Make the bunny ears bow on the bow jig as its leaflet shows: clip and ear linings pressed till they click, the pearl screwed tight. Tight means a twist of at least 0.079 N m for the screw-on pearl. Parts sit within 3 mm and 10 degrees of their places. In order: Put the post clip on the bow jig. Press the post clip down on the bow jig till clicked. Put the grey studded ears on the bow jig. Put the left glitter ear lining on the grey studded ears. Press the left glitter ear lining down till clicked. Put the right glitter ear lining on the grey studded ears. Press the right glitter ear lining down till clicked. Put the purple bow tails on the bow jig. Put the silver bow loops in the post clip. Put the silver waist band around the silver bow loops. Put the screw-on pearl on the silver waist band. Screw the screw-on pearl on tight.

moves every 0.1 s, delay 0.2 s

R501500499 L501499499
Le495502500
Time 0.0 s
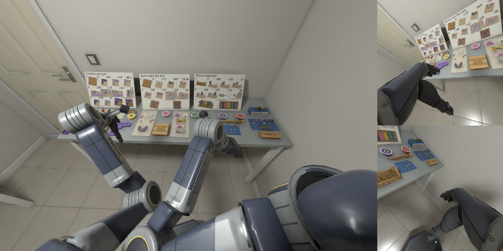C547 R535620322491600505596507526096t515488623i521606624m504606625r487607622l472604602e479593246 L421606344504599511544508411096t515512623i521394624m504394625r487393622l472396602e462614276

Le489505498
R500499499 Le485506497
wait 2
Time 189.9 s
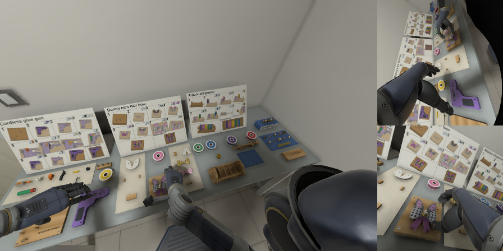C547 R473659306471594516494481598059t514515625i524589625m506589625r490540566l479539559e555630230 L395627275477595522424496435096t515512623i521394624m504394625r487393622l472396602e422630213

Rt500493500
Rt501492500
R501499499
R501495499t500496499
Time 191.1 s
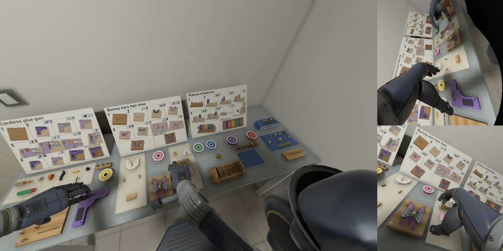C547 R487639303475595520477474594070t515504624i524589625m506589625r490540566l479539559e561625220 L395627275477595522424496435096t515512623i521394624m504394625r487393622l472396602e422630214

R515492497503495498500
R508497498
R503499499500499499500
hold
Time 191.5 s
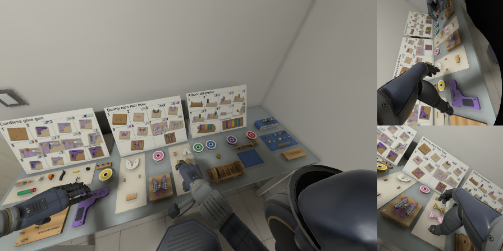C547 R492636302476595522470471591070t515504624i524589625m506589625r490540566l479539559e566620214 L395627275477595522424496435096t515512623i521394624m504394625r487393622l472396602e422630213

R501500500500500500500
hold
hold
hold
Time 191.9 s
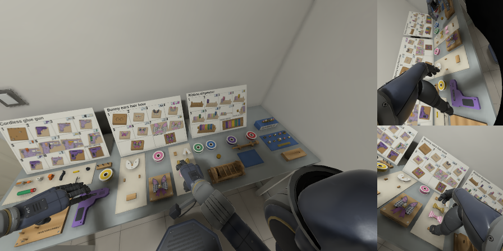C547 R493636302476595521469472591070t515504624i524589625m506589625r490540566l479539559e566620214 L395627275477595522424496435096t515512623i521394624m504394625r487393622l472396602e422630213

hold
hold
hold
hold
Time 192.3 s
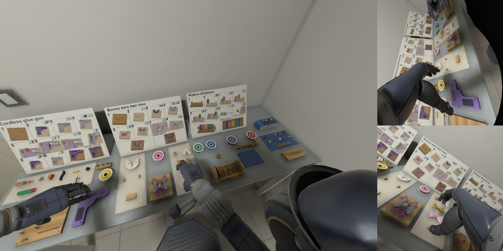C547 R493636302476595521469472591070t515504624i524589625m506589625r490540566l479539559e566620214 L395627275477595522424496435096t515512623i521394624m504394625r487393622l472396602e422630213

hold
hold
hold
hold
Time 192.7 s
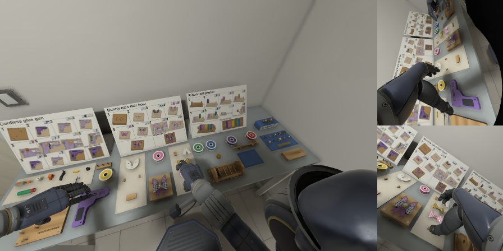C547 R493636302476595521469472591070t515504624i524589625m506589625r490540566l479539559e566620214 L395627275477595522424496435096t515512623i521394624m504394625r487393622l472396602e422630213

done
